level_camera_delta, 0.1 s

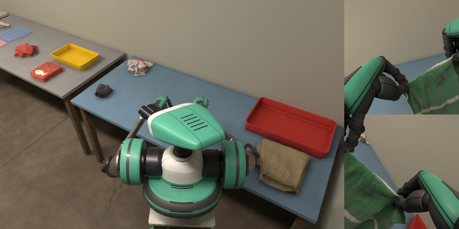R 122 1027 1138, 17 87 46, -8 -46 89, 0, tips 18 40 125, 22 55 127, 3 50 127, -12 47 122, -28 49 109. L -39 1027 1146, 43 83 36, -17 46 -87, 0, tips 18 -39 124, 21 -51 126, 9 -52 126, -12 -47 122, -28 -49 109. Base. Camera 1296, -2 68 73, 100 3 0

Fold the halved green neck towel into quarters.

R499514503501500500500t504545471i497471485m503485490r500500500l501501500 L499514502501500500500t503458475i498526486m496514492r500500500l500500500 B500500500
